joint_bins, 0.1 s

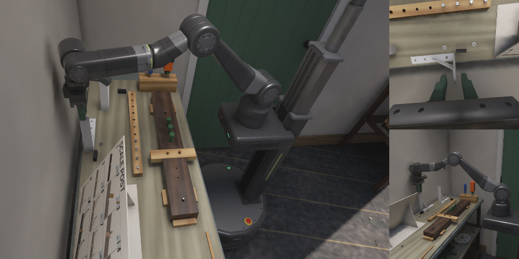R joints -13 61 32 0 86 13, 768 97 215, 0 0 -100, 1 100 0, 28. Torso joints 522. Base. Camera 645 829 871, -27 -67 -69, -96 21 17

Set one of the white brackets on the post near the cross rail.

128 129 130 128 124 128 65 128 128 128 128
